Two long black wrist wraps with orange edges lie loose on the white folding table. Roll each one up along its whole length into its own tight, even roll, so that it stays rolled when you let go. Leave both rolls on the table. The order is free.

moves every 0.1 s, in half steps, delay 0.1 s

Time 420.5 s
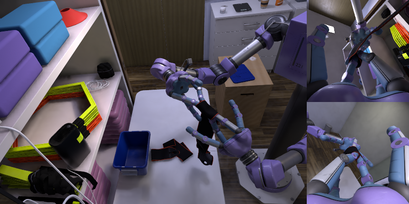C544 R524644401554510417416509446000t500489682i616500677m500507682r385500677 L535654390448466579475594524000t500510682i616500677m500491683r384500677

hold
hold
hold
hold
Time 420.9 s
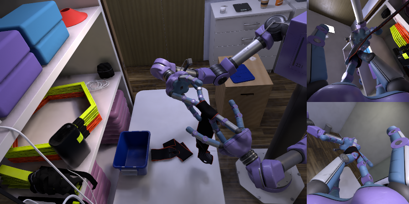C544 R524644401554510417416509446000t500489682i616500677m500507682r385500677 L535654390448466579475594524000t500510682i616500677m500491683r384500677

hold
hold
hold
hold
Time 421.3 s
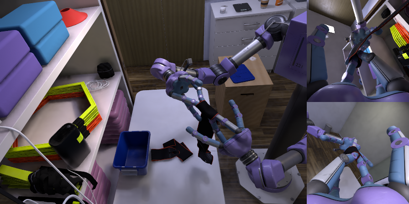C544 R524644401554510417416509446000t500489682i616500677m500507682r385500677 L535654390448466579475594524000t500510682i616500677m500491683r384500677

hold
hold
hold
hold
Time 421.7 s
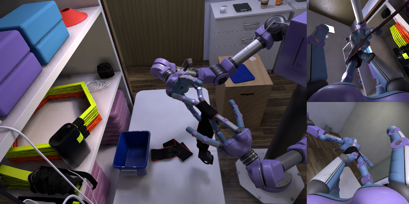C544 R524644401554510417416509446000t500489682i616500677m500507682r385500677 L535654390448466579475594524000t500510682i616500677m500491683r384500677

hold
hold
hold
hold
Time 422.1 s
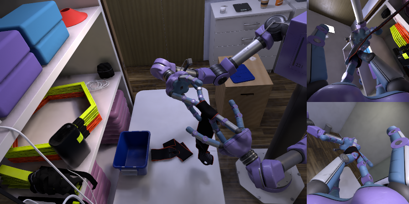C544 R524644401554510417416509446000t500489682i616500677m500507682r385500677 L535654390448466579475594524000t500510682i616500677m500491683r384500677

R500500500504500502500 L500498498507506487500
R500498500506500504500 L500494496514510473500
L501488492517516457500
R500500500502500502500 L501484490518518442500
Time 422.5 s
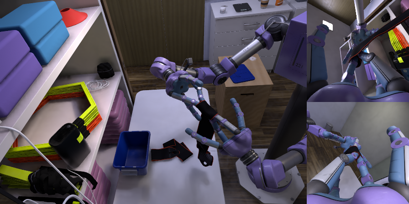C544 R524644401554513417416509447000t500489682i616500677m500507682r385500677 L535653389448468579490594531000t500510682i616500677m500491683r384500677

L501482490517516432500
L501482490512514429500
L501478488510510427500
L501478488508508427500
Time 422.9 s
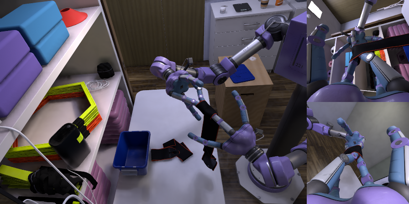C544 R524644401554514417416509447000t500489682i616500677m500507682r385500677 L535650387445486583539583540000t500510682i616500677m500491683r384500677

L501478490510504425500
L499478490512498425500
L500480494518494428500
R500500500500500498500 L500484498525492432500
